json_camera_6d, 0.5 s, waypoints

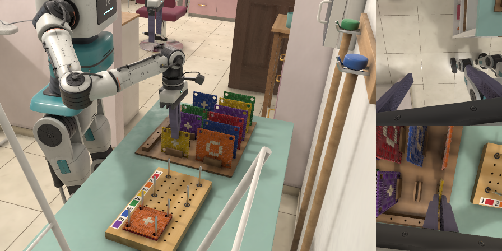R -41 27 1372, 3 89 46, -33 44 -83, 5. L -149 -408 1885, -6 88 48, -17 46 -87, 128. Base. Camera 775, 6 -88 -48
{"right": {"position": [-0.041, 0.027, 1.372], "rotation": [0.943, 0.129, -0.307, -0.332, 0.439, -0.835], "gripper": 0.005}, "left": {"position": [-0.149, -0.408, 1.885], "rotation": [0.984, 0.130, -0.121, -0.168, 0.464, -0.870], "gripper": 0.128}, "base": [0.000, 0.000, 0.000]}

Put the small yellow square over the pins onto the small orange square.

{"right": {"position": [-0.039, -0.012, 1.347], "rotation": [0.946, 0.112, -0.306, -0.324, 0.428, -0.844], "gripper": 0.000}, "left": {"position": [-0.149, -0.408, 1.885], "rotation": [0.984, 0.130, -0.121, -0.168, 0.464, -0.870], "gripper": 0.128}, "base": [0.000, 0.000, 0.000]}
